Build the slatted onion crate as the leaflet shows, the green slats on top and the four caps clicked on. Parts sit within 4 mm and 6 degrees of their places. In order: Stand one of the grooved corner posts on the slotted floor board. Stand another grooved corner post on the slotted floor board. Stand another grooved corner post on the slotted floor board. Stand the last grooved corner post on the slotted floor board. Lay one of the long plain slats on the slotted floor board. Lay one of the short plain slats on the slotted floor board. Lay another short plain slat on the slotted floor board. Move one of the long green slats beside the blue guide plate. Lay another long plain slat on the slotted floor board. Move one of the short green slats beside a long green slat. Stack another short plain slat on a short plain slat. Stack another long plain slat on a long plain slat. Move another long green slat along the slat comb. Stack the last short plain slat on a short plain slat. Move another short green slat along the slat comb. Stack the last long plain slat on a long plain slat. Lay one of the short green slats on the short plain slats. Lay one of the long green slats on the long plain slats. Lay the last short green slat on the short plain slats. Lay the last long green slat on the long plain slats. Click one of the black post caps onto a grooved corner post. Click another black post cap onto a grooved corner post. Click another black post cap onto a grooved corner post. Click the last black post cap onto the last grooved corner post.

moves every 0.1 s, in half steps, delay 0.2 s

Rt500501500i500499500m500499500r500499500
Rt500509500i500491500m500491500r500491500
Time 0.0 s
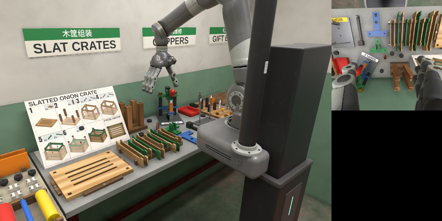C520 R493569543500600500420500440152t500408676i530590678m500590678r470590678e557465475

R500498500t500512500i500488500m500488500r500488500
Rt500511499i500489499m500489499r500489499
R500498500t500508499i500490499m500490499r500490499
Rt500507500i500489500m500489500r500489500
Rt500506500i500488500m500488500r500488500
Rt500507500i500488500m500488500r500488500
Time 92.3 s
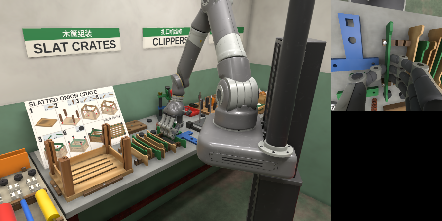C520 R506627520485598486426480436007t500486676i530517678m500517678r470517677e548472494

hold
Rt500497500
hold
hold
R500484500
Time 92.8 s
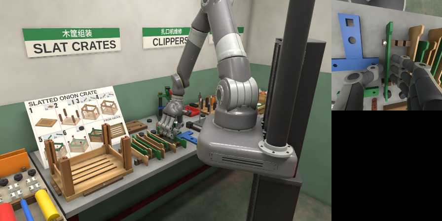C520 R506627520485598486426480436018t500478676i530520678m500520678r470520677e548472494

R496464497500500502500t500503500i500497500m500497500r500498501
R481446483494500509500t500502499i500499500m500499500r500501500
R465440468487500516500t500507497i500497499m500498499r500498499
R456456460483498519500t500501500i500500501m500501500r500499500
R452480458483498519500t500505499i500498500m500498500r500497500
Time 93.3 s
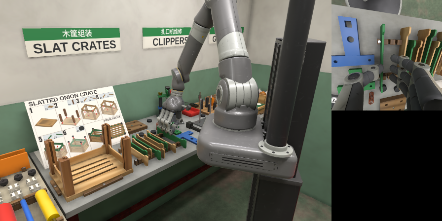C520 R502616516479596482427472437014t500481675i530518678m500518677r470519677e553467488

R464506470488500514500t500508497i500495498m500495499r500495499
R479522482492500509500t500499501i500499500m500499501r500498501
R491532492495500505500t500501500i500498500m500499500r500499500e500524535
R498536498t500495502i500502501m500502501r500501501e497524532
R500522500e499514518
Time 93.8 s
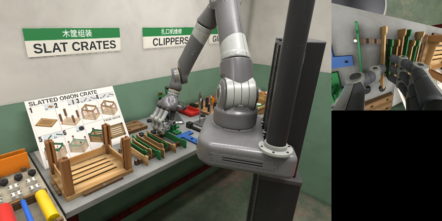C520 R493618509469591473432459440008t500485674i530515677m500516678r470516678e556471494

R500506500t500497502e501504506
Rt500498501
hold
R502502500
R502514500
R500526502
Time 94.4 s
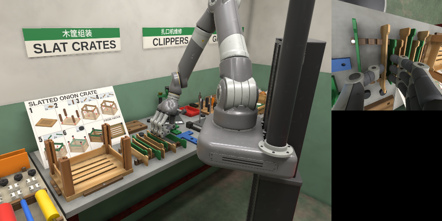C520 R493621509468591473432458440012t500481676i530516678m500517678r470516678e556473497

R500530502
R500524500
R500514498
hold
hold
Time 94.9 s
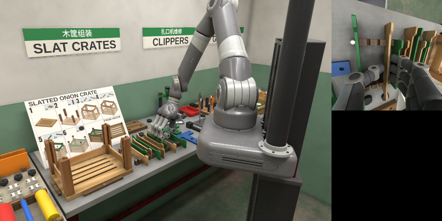C520 R494627509468591472432458440012t500481676i530516678m500516678r470516678e555477502

Rt500505500i500501500
hold
hold
Rt500505500
R498502498500500500500t500505500
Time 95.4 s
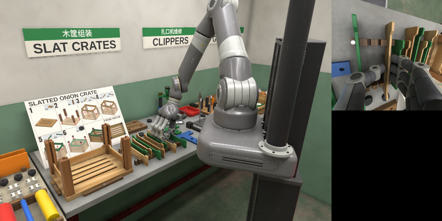C520 R494627509468591473432458440007t500485676i530516677m500516678r470516678e555477502

Ri500501501
Rt500502499i500500501m500499500r500499500
Rt500506497i500497499m500496499r500496499
Rt500511494i500494498m500493498r500493498
Rt500512494
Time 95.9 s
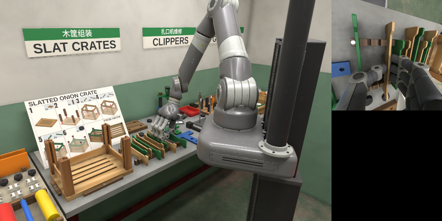C520 R494627509468591472432458440004t500489676i530516678m500516678r470516678e556478502

Rt500512494i500494498m500493498r500492498
hold
Ri500494498
Rr500493497
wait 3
R498496500
R498490498502500498500
R496486497505500497500
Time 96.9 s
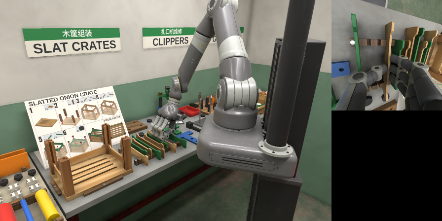C520 R493627509468591472432458440002t500489675i530515677m500514678r470514678e555477502

R496486497505500495500
R497488495508500491500
R497490495510500488500
R495492495512500486500
R494492497513500484500
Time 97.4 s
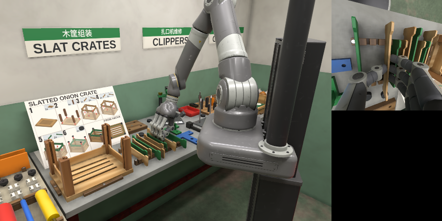C520 R493623509475594479429467437002t500489675i530515677m500514678r470514678e549472494

R496492497513500484500
R498492498512500486500
R505494505510500489500
R512498512
R511510510
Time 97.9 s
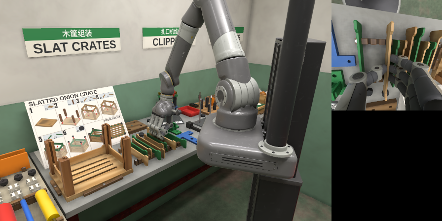C520 R493622509487599490426483435001t500489675i530515677m500514677r470514677e538467484

R505520505
R502520500500500498500
R500514500
R498502498
R497484495500502500500t500509497i500493498m500492497
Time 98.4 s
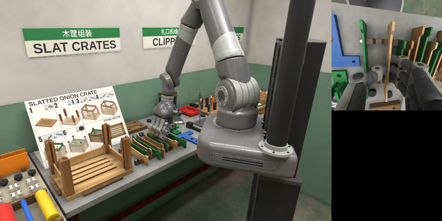C520 R495624510488599490426485435000t500491673i530515677m500515678r470515677e537468486

R492456488500506500500
R486430477500512500500
R469426454500526500500
R454430434500540500500
R446432420500548500500
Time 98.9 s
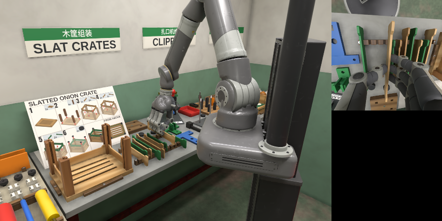C520 R491611505487599492419485443001t500491674i530516678m500515678r470515678e541461472

R443430417498548500500
R443430417498548502500
R442432419498550502500
R445434418498550500500
R444438420498548500500
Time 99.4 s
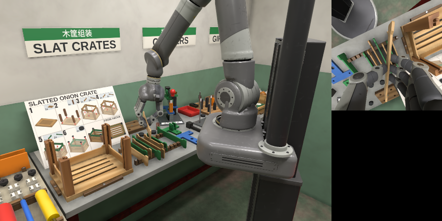C520 R475591482484599499402484486001t500491674i530516678m500515678r470515678e547454447

R442448421498546502500t500509497i500492497
R442460419498546502500
R443474417498544500500
R443486417500542500500
R441494417500542502500
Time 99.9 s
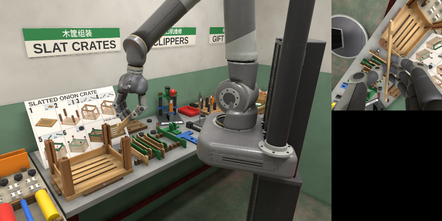C520 R460578459485599505406484530001t500491675i530515678m500515678r470515678e549453440

R439500415498544502500
R439506415498544502500
R442520421500542502500
R449530429500538502500
R466534450498526502500
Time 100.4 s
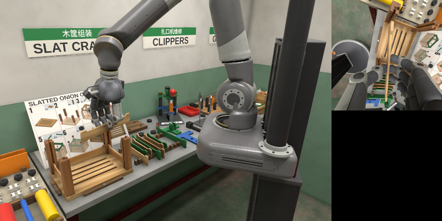C520 R443579436488599511426484565001t500491675i530515678m500515678r470515678e532457443

R484532477498514502500
R497518495
R500504500
hold
hold
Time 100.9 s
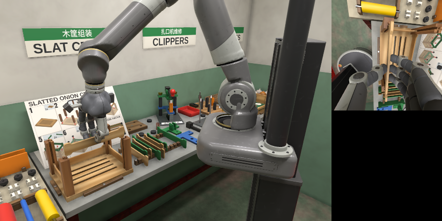C520 R438586429489599512435484574001t500491675i530515678m500515678r470515678e523460443

R500502502496500497500
R498502502495500495500
R498502502493500493500
R500504502493498493500
R499508504495498495500
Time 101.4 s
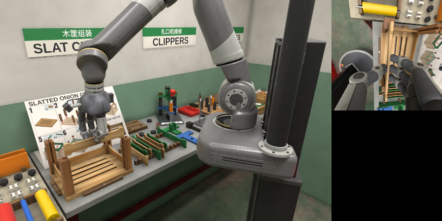C520 R438586429493599509434489575001t500491675i530515678m500515678r470515678e521461445

R497514504497500495500
R500518502
R500518500
R502510498
R500504500
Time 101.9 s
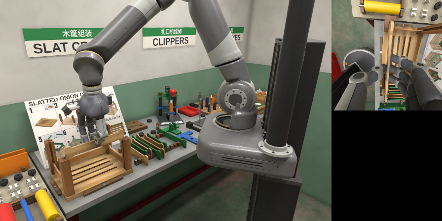C520 R438590430496600506434493575001t500491675i530515678m500515678r470515678e518463446

Rt500508496i500491496m500491496
hold
R500500500
R500512500
R500530500
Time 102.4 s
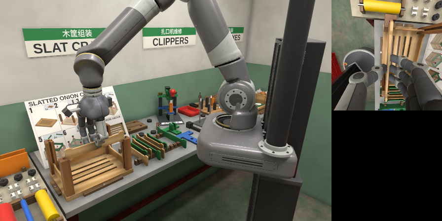C520 R438591430496600506434493575001t500490675i530515677m500515678r470515678e517463446

R500554500
R500574500
R500584500e449532512
R502586500
R502576500
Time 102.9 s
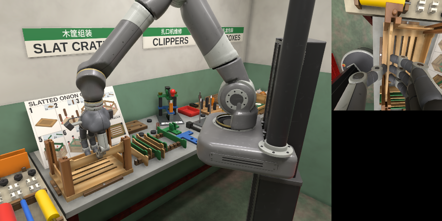C520 R438607430496600506434493575001t500490675i530515677m500514677r470515678e507469448

R500562498
R500544500
R500528502
R500512500
hold
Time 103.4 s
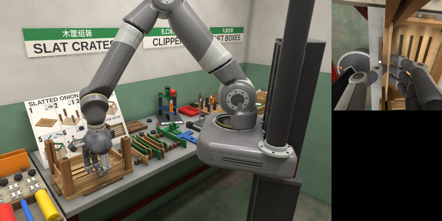C520 R438623430496600506434493575001t500490675i530514677m500514677r470514678e497476448

hold
Rt500506498i500494498m500494498r500495499
R502500500t500502499i500498499m500498499r500498499
R502498500t500499500i500501500m500501500r500501500
Rt500498500i500502500m500502500r500502500
R500498500t500497500i500503500m500503500r500503500
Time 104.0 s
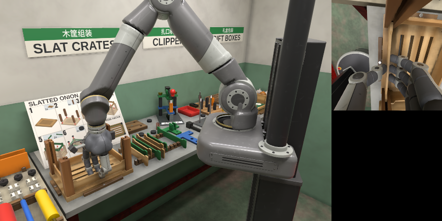C520 R438623430496600506434493575002t500489675i530515677m500515677r470515678e498476448

Rt500496500i500504500m500504500r500504500
Rt500491500i500506500m500505500r500505500
Ri500503500m500502500r500502500
R500498500t500493501i500500501
R500486500
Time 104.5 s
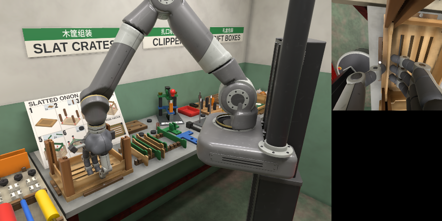C520 R438622430496600506434493575014t500483675i530520677m500520678r470520678e498476448

R501468504500498500500t500501501m500498501r500498501
R502446525502488502500t500501500i500501500m500501500r500500501
R502430547503474505500t500506498i500498499m500498499r500497499
R503422569505462507500t500502500i500499500m500499500r500498500
R502422585507454507500t500506498i500496499m500496500r500496499
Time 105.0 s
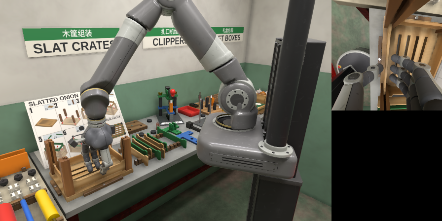C520 R438613433494600506429491570017t500480676i530520678m500519678r470519679e507469450

R508430588507454507500t500510496i500494498m500494498r500494498
R512436587505454509500t500500501i500500501m500501500r500499500
R519454578503458509500t500496502i500500501m500500501r500501501
R525474567503466507500
R526490551503474505500
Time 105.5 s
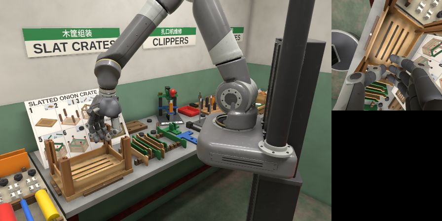C520 R440594456482598507408481534006t500486674i530516677m500516677r470514677e528460456

R524498538501480504500
R532506538499480504500
R541512547501474506500
R548516553501470506500
R552522551499470506500
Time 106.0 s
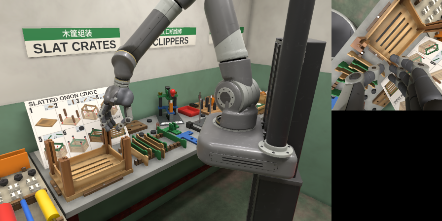C520 R448592470476597503403476510011t500482676i530517678m500516678r470516678e537458459

R553528547499470508500e529504533
R555530546499468508500e525504533
R555530546499468506500e526508541
R557532548499468506500e530514552
R559534548499466508500e537520561
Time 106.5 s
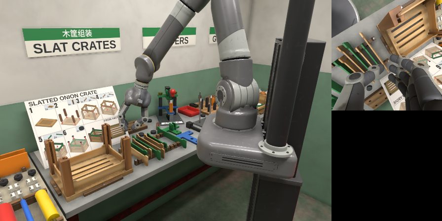C520 R462599483470595494407469482011t500482676i530517678m500516678r470516678e545459469

R562536551499464508500
R570540556497460508500
R569542560495460507500
R565544558495462507500
R552544543497470504500
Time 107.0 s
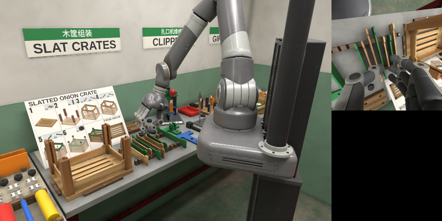C520 R480609498467592480421461453011t500482676i530517678m500516678r470516678e560469491

R527540523500484502500
R507530505
R502514500
R502502500500500498500
hold
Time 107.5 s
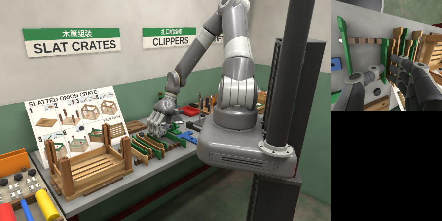C520 R489620505468590472432457440011t500482676i530517678m500516678r470516678e566478502

R498500500
R498504500
R500514500
R500522500
R500524500502500500500
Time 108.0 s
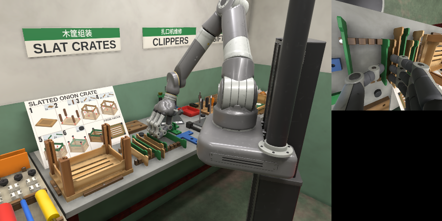C520 R489620505468591472432458440011t500482676i530517678m500516678r470516678e565479503

R500522500
R500520500
R500516500
hold
Rm500501500
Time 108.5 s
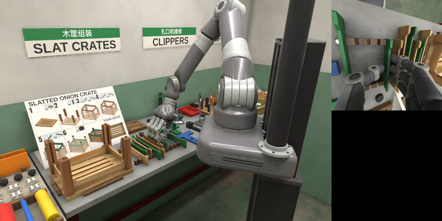C520 R489626506468591473432458440011t500482676i530516678m500516678r470516678e564482507

Rt500504500m500499500
Rt500505500m500499500
R498502498t500505500m500499500
Rt500505500
Rt500505500
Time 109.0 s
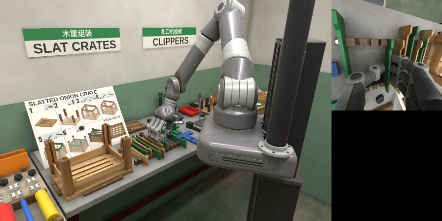C520 R489627506468591473432458440007t500485676i530516678m500516678r470516678e564482507

Rt500501500r500499500
Rt500504498i500498500m500497499r500497499
Rt500509495i500495498m500494498r500494498
Rt500513493i500493497m500492497r500492497
Rt500512494i500494498
Ri500493498
Rm500493498
Rr500493498
Ri500494498
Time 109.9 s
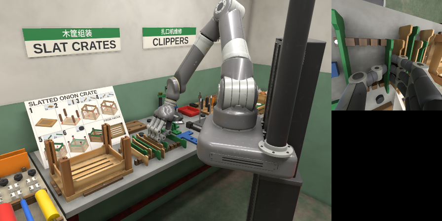C520 R489627505468591473432458440001t500489675i530514677m500514678r470514678e564482507

R498496498
R498490498500500498500
R496484497503500494500
R496484497507500493500
R496486497510500489500
R496486497510500488500
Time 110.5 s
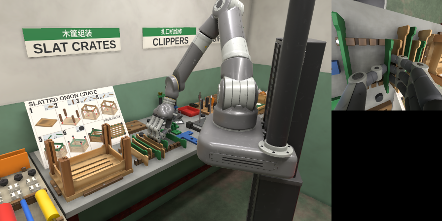C520 R489624505471593475431462439002t500489675i530514677m500514678r470514678e560478503

R496486497512500486500
R498486498515500484500
R498484498513500484500
R498480498511500486500
R511478510508500491500
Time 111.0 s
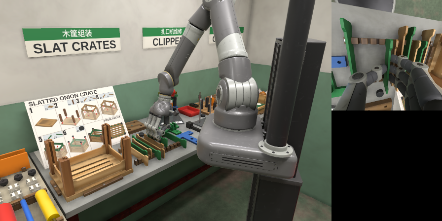C520 R488620505484598486427479435001t500489675i530514677m500514678r470513678e547469490

R525480520
R537490533
R540502537
R528512527
R514520512500500498500
